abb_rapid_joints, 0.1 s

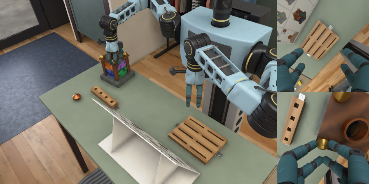R joints 78 123 -80 131 -84 86 -20, 253 -461 166, -1 2 -100, -88 -47 0, 18, tips 19 -18 130, 19 17 130, -19 6 127, -19 -6 127. L joints 98 29 -75 135 -71 98 -33, 252 51 251, 0 0 -100, -78 -63 0, 79, tips 19 48 131, 19 -48 131, -19 -48 131, -19 48 131. Torso joints 730. Base. Camera 802 453 895, -43 -60 -67, -75 65 -10
T_ROB_R: MoveAbsJ [78.0,122.7,-80.3,131.0,-84.4,85.7,-19.6], vmax, fine, tool0;
T_ROB_R: g_MoveTo 18.4;
T_ROB_R: Set_thumb [18.5,-17.5,130.3];
T_ROB_R: Set_index [18.6,17.1,130.4];
T_ROB_R: Set_middle [-18.6,5.5,127.1];
T_ROB_R: Set_ring [-18.6,-6.0,127.0];
T_ROB_L: MoveAbsJ [98.0,29.1,-75.2,135.0,-71.5,98.1,-33.1], vmax, fine, tool0;
T_ROB_L: g_MoveTo 79.4;
T_ROB_L: Set_thumb [19.0,47.8,130.8];
T_ROB_L: Set_index [18.6,-47.9,131.3];
T_ROB_L: Set_middle [-18.6,-48.0,131.1];
T_ROB_L: Set_ring [-18.6,48.0,130.9];
Set_torso [729.9];
Set_base [0.0,0.0,0.0];

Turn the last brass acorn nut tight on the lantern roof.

T_ROB_R: MoveAbsJ [77.2,120.6,-79.5,129.9,-84.3,85.0,21.5], vmax, fine, tool0;
T_ROB_R: g_MoveTo 3.5;
T_ROB_R: Set_thumb [18.6,-4.3,125.4];
T_ROB_R: Set_index [18.6,-2.8,122.3];
T_ROB_R: Set_middle [-18.6,-3.1,122.9];
T_ROB_R: Set_ring [-18.6,3.1,122.7];
T_ROB_L: MoveAbsJ [98.0,29.1,-75.2,135.1,-71.4,98.0,-33.0], vmax, fine, tool0;
T_ROB_L: g_MoveTo 79.7;
T_ROB_L: Set_thumb [18.9,48.0,130.8];
T_ROB_L: Set_index [18.6,-47.6,131.0];
T_ROB_L: Set_middle [-18.6,-48.6,130.9];
T_ROB_L: Set_ring [-18.6,48.6,130.6];
Set_base [0.0,-0.1,0.0];
